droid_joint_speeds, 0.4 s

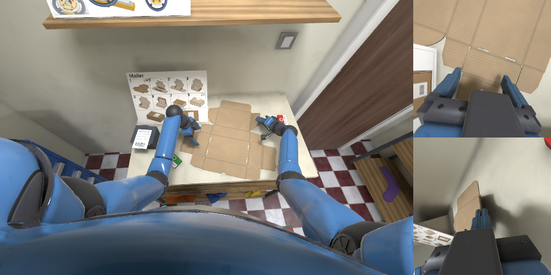R joints 14 26 50 59 -48 -22, 715 -216 40, 69 49 -53, -6 -70 -72, 2. L joints 0 15 85 24 -95 -83, 545 132 48, 6 -42 -91, -100 -7 -3, 94. Torso joints 744. Base. Head 8 60. Camera 102 22 825, 49 6 -87, 14 -99 1

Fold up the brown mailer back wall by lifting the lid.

[0.01, -0.09, 0.16, 0.08, 0.00, -0.10, 1.00, 0.08, 0.00, -0.24, -0.09, 0.02, -0.45, 0.00, 0.000, 0.000, 0.000, 0.000, 0.00, 0.00]
